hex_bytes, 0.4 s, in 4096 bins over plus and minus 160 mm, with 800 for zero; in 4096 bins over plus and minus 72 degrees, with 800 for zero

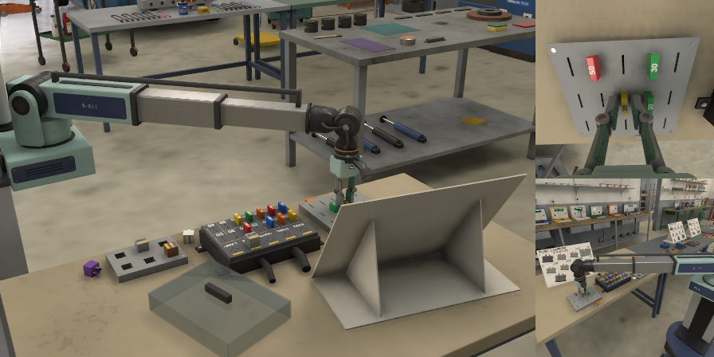R 194 771 1505, 0 100 0, -88 0 -47, 20. Base. Camera 812, -1 42 91, 100 2 0

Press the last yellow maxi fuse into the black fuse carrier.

8007FC7FE7FD7FE801FFF800800800
